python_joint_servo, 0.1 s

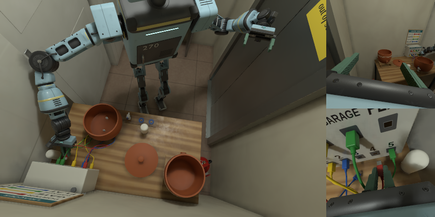R joints 67 81 -88 78 -130 23 58, 462 -682 93, 57 -29 -77, -46 -89 -1, 15. L joints -2 48 60 121 121 -70 135, 342 434 485, 72 -69 -7, -69 -70 -20, 110. Torso joints 493. Base. Camera 725 -266 1103, -32 19 -93, 34 94 7
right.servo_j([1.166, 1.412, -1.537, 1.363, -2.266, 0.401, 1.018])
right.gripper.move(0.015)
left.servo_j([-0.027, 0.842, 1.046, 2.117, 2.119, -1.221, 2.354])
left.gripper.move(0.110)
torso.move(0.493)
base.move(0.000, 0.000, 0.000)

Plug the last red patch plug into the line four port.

right.servo_j([1.164, 1.411, -1.538, 1.364, -2.264, 0.403, 1.016])
right.gripper.move(0.000)
left.servo_j([-0.027, 0.841, 1.045, 2.117, 2.118, -1.221, 2.355])
base.move(0.000, 0.000, 0.001)
